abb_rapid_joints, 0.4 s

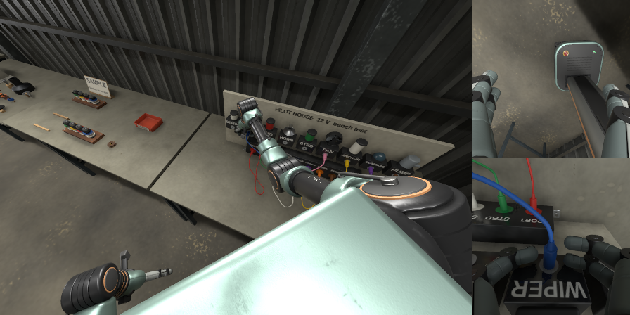R joints 36 9 67 -2 -90 -54, 645 -357 174, 21 -18 -96, 66 75 0, 28, tips 0 -24 130, 12 22 130, -12 22 131. L joints -33 7 139 7 -105 91, 232 247 131, 0 -1 -100, -9 -100 1, 126, tips 0 75 145, 12 -74 147, -12 -74 147. Torso joints 906. Base. Head -26 53. Camera 120 -32 798, 54 -26 -80, -44 -90 0
T_ROB_R: MoveAbsJ [36.1,9.3,66.9,-2.0,-90.2,-53.6], vmax, fine, tool0;
T_ROB_R: g_MoveTo 28.4;
T_ROB_R: Set_thumb [0.0,-23.7,129.8];
T_ROB_R: Set_index [11.5,22.1,130.5];
T_ROB_R: Set_middle [-11.5,21.6,130.7];
T_ROB_L: MoveAbsJ [-33.4,7.2,138.7,7.0,-105.1,90.8], vmax, fine, tool0;
T_ROB_L: g_MoveTo 126.1;
T_ROB_L: Set_thumb [0.0,75.1,145.4];
T_ROB_L: Set_index [11.5,-74.1,146.5];
T_ROB_L: Set_middle [-11.5,-74.1,146.5];
Set_torso [905.6];
Set_base [0.0,0.0,0.0];
Set_head [-25.8,53.4];

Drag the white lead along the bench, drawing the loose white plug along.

T_ROB_R: MoveAbsJ [34.0,6.9,76.3,-5.1,-98.3,-48.8], vmax, fine, tool0;
T_ROB_R: g_MoveTo 26.8;
T_ROB_R: Set_thumb [0.0,-22.9,129.5];
T_ROB_R: Set_index [11.5,21.5,130.8];
T_ROB_R: Set_middle [-11.5,22.4,130.7];
T_ROB_L: MoveAbsJ [-33.5,7.4,138.8,7.2,-105.0,91.0], vmax, fine, tool0;
Set_base [0.1,-0.1,0.0];
